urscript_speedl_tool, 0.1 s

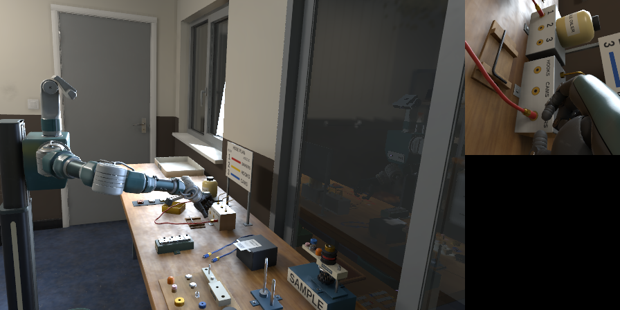R -78 568 1388, 51 85 11, -4 -10 99, 6, tips 18 32 106, 18 62 108, 6 44 74, -10 40 66, -22 39 60. Base. Camera 653, 1 20 98, 100 -5 0

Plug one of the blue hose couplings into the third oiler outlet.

speedl(in_tool([-0.012, -0.039, -0.012, 0.02, -0.03, 0.50]), a=5)
rq_move(239)
set_thumb([0.000, 0.000, 0.000])
set_index([0.000, 0.000, 0.000])
set_middle([0.000, 0.000, 0.000])
set_ring([0.000, 0.000, 0.000])
set_little([0.000, 0.000, 0.000])
set_base([0.000, 0.000, 0.00])
